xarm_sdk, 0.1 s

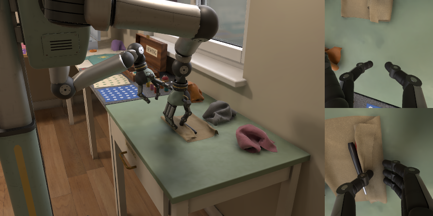R 471 -17 794, -7 1 -100, -100 2 7, 20, tips 0 -21 145, 23 16 146, 0 16 146, -23 16 146. L 457 220 823, 25 -17 -95, -97 -4 -25, 25, tips 0 22 145, 23 -103 129, 0 -21 147, -23 -103 129. Base. Camera -33 -996 1327, 38 84 -39, 91 -41 -1
right.set_servo_cartesian([470.5, -17.3, 794.5, 175.9, 0.4, -91.3])
right.set_gripper_position(134)
right.move_thumb(0.0, -21.4, 145.0)
right.move_index(23.0, 16.5, 146.3)
right.move_middle(0.0, 16.1, 146.4)
right.move_ring(-23.0, 16.5, 146.3)
left.set_servo_cartesian([457.5, 219.9, 822.9, -165.2, -9.9, -90.2])
left.set_gripper_position(171)
left.move_thumb(0.0, 22.4, 145.0)
left.move_index(23.0, -103.0, 128.8)
left.move_middle(0.0, -20.7, 146.6)
left.move_ring(-23.0, -102.9, 128.7)
base.move(0.0, 0.0, 0.0)

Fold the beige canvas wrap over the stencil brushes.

right.set_servo_cartesian([472.9, -17.9, 794.6, 176.3, 0.5, -91.2])
right.set_gripper_position(199)
right.move_thumb(0.0, -27.5, 145.1)
right.move_index(23.0, 20.4, 146.3)
right.move_middle(0.0, 20.5, 146.4)
right.move_ring(-23.0, 20.4, 146.3)
left.set_gripper_position(173)
left.move_thumb(0.0, 22.5, 144.9)
left.move_index(23.0, -102.1, 129.2)
left.move_middle(0.0, -20.9, 146.6)
left.move_ring(-23.0, -103.2, 128.4)
